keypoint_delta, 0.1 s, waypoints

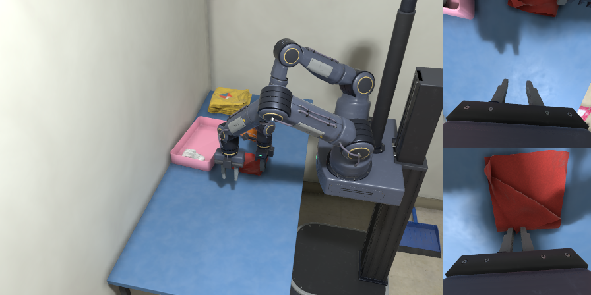R 151 1140 1355, 0 100 -1, 34 1 94, 15. L 2 1038 1182, 0 100 0, 96 0 -27, 38. Base. Camera 1159, -2 60 80, 100 3 0

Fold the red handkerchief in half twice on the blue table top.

R501500499498500502498499502 L501500499498501501498500501 B500500500
